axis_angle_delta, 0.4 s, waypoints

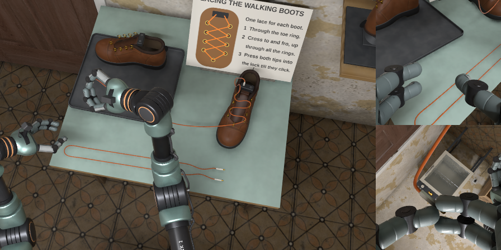R 674 -20 1184, 51 77 -39, -73 14 -67, 0, tips 0 -8 128, 12 6 130, -12 3 129. L 636 117 980, 39 -71 -59, -86 -50 4, 36, tips 0 27 146, 12 -26 147, -12 -26 146. Base. Camera 162 -220 2144, 36 -6 -93, -13 -99 1

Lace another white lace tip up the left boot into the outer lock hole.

right position: -1.3 0.6 1.1; rotation: 0.67 0.69 -0.25 16.7; thumb: 0.0 0.3 -0.1; index: 0.0 -0.2 -0.1; middle: 0.0 0.0 0.0
left position: 0.0 0.0 0.0; thumb: 0.0 0.0 0.0; index: 0.0 0.0 0.0; middle: 0.0 0.0 0.0
base: 0.0 0.0 0.0
